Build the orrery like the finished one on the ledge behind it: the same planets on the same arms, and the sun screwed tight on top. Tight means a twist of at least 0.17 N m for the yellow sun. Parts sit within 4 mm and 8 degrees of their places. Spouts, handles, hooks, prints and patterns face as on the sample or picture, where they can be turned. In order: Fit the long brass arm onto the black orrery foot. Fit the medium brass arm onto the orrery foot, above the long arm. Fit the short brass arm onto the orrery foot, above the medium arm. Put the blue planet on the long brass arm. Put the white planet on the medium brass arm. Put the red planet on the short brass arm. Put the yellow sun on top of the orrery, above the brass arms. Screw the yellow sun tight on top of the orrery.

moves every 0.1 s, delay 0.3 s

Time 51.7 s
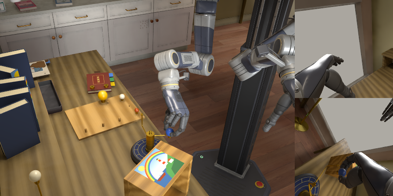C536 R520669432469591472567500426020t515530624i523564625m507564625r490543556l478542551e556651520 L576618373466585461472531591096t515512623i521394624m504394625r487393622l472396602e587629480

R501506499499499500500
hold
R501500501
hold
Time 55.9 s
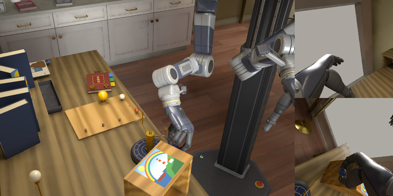C536 R522677425472591468574499433019t513530624i524563625m507565625r490543556l478542551e555650517 L576618374466585460472531591096t515512623i521394624m504394625r487393622l472396602e587629480

R501505501t503513497i499495499m500493498
R501503501t500500501i500501500m500500501
R501502500t500499500i500502500m500501500
R500501500t500498500i500503500m500503500
R500500501t501497500i500504500m500504500
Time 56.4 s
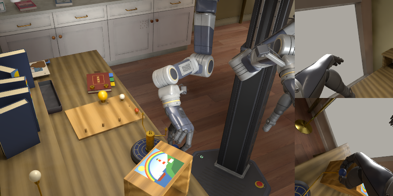C536 R522677425472591469574499433021t513528624i524564625m506565625r490543556l478542551e555650517 L576618373466585461472531591096t515512623i521394624m504394625r487393622l472396602e587629480

R501498501t501493500i500507500m500508500r500499502l500499501
R501489500t502493500i500506500m500506500r500496504l501498505
R500481502500502500500i500505500r500499505l500499504e502498493
R497476509500507500500t501499500r500499503l501498504
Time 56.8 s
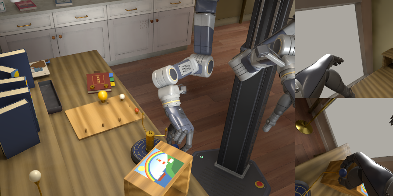C536 R522677425472591469574500433031t514524624i524569625m506570625r490543556l478542551e555650517 L576618373466585461472531591096t515512623i521394624m504394625r487393622l472396602e587629480

R493475519500511500500r500501504l501499504
R486481533500515500500l501499504
R480489545500519500500r500501503
R477497551500520500500r500500502
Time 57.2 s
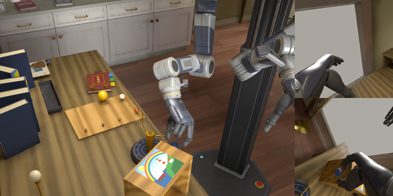C536 R520668429470591472567500426039t515519624i524574625m506573625r490541562l479539556e556650518 L576618373466585461472531591096t515512623i521394624m504394625r487393622l472396602e587629480

R476502553500521500500l500500501
R477506553501521500500r500499501
R477509552501521500500
R476511551500521500500r500499501
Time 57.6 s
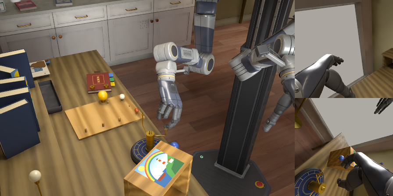C536 R512665448464591480546499411039t515519624i524574625m506573625r490541565l479539559e558653529 L576618373466585461473531591096t515512623i521394624m504394625r487393622l472396602e587629480

R477511551500520500500
R477512552500520500500
R477513551500521500500
R476514551501521500500
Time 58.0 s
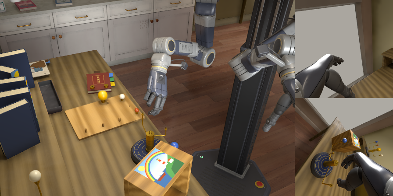C536 R501670471460591493516499401039t515519624i524574625m506573625r490540566l479539560e562654548 L576618373466585461472531591096t515512623i521394624m504394625r487393622l472396602e587629480

R476514551501521500500e514491523
R477515551501521500500
R477515551500521501500
R476516551500521501500
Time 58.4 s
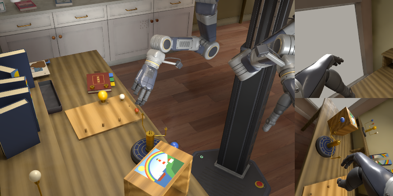C536 R490676494460591506485500401039t515519624i524574625m506573625r490540566l479539560e569651562 L576618373466585461473531591096t515512623i521394624m504394625r487393622l472396602e587629480

R477517550500520500500
R477519549501520500500
R478521548501521500500
R481522541500519500500
